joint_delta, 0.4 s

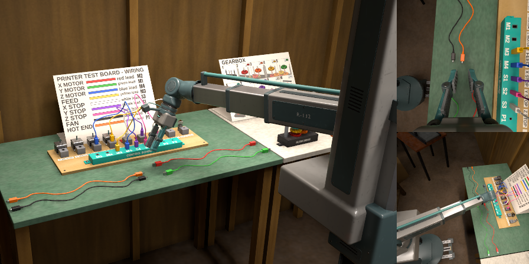R joints -19 83 135 133 28 -78 99, 719 343 909, -6 47 -88, 99 10 -1, 23. Torso joints 708. Base. Camera -798 1046 1691, 79 -47 -40, -49 -87 4

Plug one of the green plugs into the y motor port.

R609406484484794467273500 B500500500
